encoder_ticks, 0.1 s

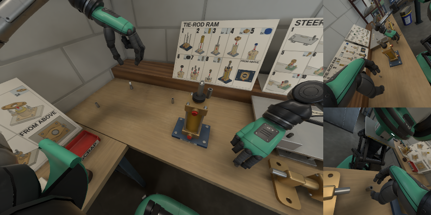R joints 77 51 -69 109 114 -96 -87, 366 -131 886, 0 1 -100, -84 55 1, 27, tips 15 26 124, 23 67 126, 6 68 125, -10 40 66, -21 39 60. L joints 132 77 -94 101 127 -87 -38, 437 290 1122, 1 0 -100, -35 94 -1, 40, tips 15 -20 125, 23 -74 125, 6 -75 126, -10 -41 66, -22 -39 60. Torso joints 206. Base. Head 24 36. Camera 154 36 1257, 63 33 -71, 40 -91 -7
2919,2624,1258,3292,3351,955,1054,27,15,26,124,23,67,126,6,68,125,-10,40,66,-21,39,60,3549,2928,984,3200,3497,1063,1616,40,15,-20,125,23,-74,125,6,-75,126,-10,-41,66,-22,-39,60,206,0,0,2048,2322,2458

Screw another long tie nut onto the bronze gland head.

2932,2622,1238,3291,3351,955,1040,27,15,26,124,23,68,126,6,68,125,-10,40,65,-21,39,60,3548,2928,984,3201,3497,1063,1616,40,15,-19,125,23,-74,126,6,-75,126,-10,-41,66,-22,-39,59,206,0,0,2048,2322,2458
